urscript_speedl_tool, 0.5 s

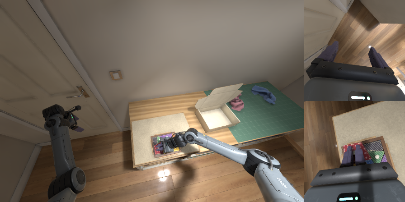R 48 815 167, -63 77 -7, -11 0 99, 13. L -521 679 295, 1 100 10, 63 7 -77, 94. Camera 899, 0 80 60, 100 0 0

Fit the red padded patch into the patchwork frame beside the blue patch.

speedl(in_tool([-0.031, -0.003, 0.019, 0.09, 0.00, -0.12]), a=5) # right
rq_move(232) # right
speedl(in_tool([0.000, 0.000, 0.000, 0.00, 0.00, 0.00]), a=5) # left
rq_move(0) # left
